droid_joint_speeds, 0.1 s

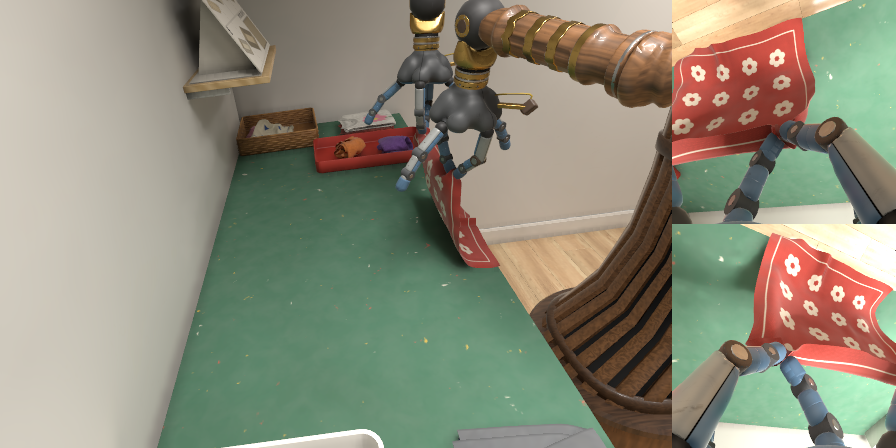R joints 42 92 -112 113 81 -61 7, 618 -125 243, 7 13 -99, 41 90 14, 0, tips 0 -11 179, 141 0 160, 0 8 176, -140 0 160. L joints 47 65 -95 114 64 -88 5, 607 109 234, 7 -12 -99, -46 88 -14, 0, tips 0 8 177, 139 0 161, 0 -12 179, -140 0 160. Torso joints 482. Base. Camera 867 926 644, 0 -85 -52, -99 7 -10

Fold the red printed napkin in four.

[0.08, 0.07, 0.06, 0.21, -0.01, -0.05, 0.12, 1.00, 0.000, 0.000, 0.000, 0.000, 0.000, 0.000, 0.000, 0.000, 0.000, 0.000, 0.000, 0.000, 0.06, 0.02, 0.02, 0.20, 0.03, -0.09, 0.12, 1.00, 0.000, 0.000, 0.000, 0.000, 0.000, 0.000, 0.000, 0.000, 0.000, 0.000, 0.000, 0.000, 0.000, 0.000, 0.000, 0.00]
